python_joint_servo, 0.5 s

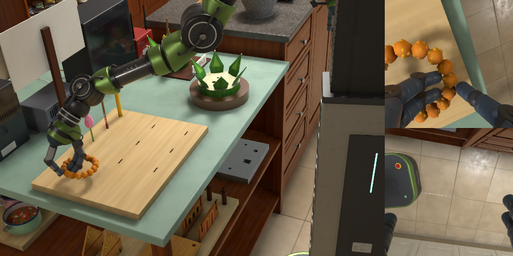R joints -28 45 35 19 -115 30, 563 71 188, 0 0 -100, 100 0 0, 126, tips 0 -75 146, 12 74 147, -12 74 147. L joints 105 27 44 -47 -36 -116, -130 796 74, -13 12 -98, -74 65 18, 17, tips 0 17 145, 12 -17 147, -12 -16 147. Torso joints 804. Base. Camera -1114 174 896, 81 21 -55, 20 -98 -7
right.servo_j([-0.483, 0.791, 0.606, 0.337, -2.014, 0.531])
right.gripper.move(0.126)
right.move_thumb(0.000, -0.075, 0.146)
right.move_index(0.012, 0.074, 0.147)
right.move_middle(-0.012, 0.074, 0.147)
left.servo_j([1.826, 0.474, 0.769, -0.816, -0.622, -2.019])
left.gripper.move(0.017)
left.move_thumb(0.000, 0.017, 0.145)
left.move_index(0.012, -0.017, 0.147)
left.move_middle(-0.012, -0.016, 0.147)
torso.move(0.804)
base.move(0.000, 0.000, 0.000)

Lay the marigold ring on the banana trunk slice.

left.servo_j([1.713, 0.219, 1.427, -0.576, -0.966, -2.346])
left.gripper.move(0.002)
left.move_thumb(0.000, 0.007, 0.142)
left.move_index(0.012, -0.008, 0.144)
left.move_middle(-0.012, -0.006, 0.144)
